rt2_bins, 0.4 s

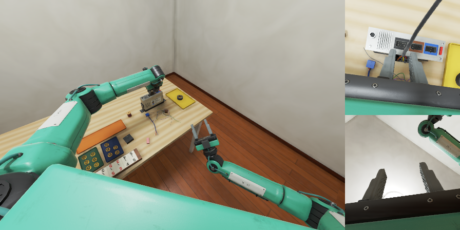R 503 -41 218, 64 51 57, -25 84 -48, 60. L 772 309 171, 31 39 -87, 78 -63 0, 24. Camera 132 17 684, 65 14 -75, 21 -98 0

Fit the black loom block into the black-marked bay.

0 128 128 128 128 128 128 117 137 142 123 128 127 126 255
